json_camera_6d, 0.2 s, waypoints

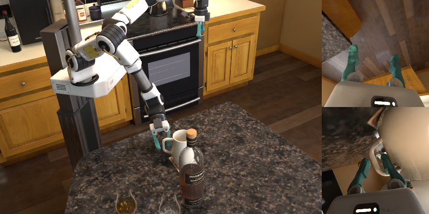R 9 150 1267, 19 91 -38, 97 -24 -10, 24. L 204 -390 1662, 5 84 54, 30 -53 79, 72. Camera 890, -5 -84 -54
{"right": {"position": [0.009, 0.150, 1.267], "rotation": [0.179, 0.349, 0.920, 0.966, -0.240, -0.097], "gripper": 0.024}, "left": {"position": [0.204, -0.390, 1.662], "rotation": [-0.953, -0.118, 0.278, 0.297, -0.530, 0.794], "gripper": 0.072}}

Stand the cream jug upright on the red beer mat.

{"right": {"position": [0.008, 0.143, 1.271], "rotation": [0.182, 0.348, 0.920, 0.965, -0.241, -0.100], "gripper": 0.024}, "left": {"position": [0.204, -0.389, 1.661], "rotation": [-0.953, -0.117, 0.278, 0.297, -0.530, 0.794], "gripper": 0.072}}
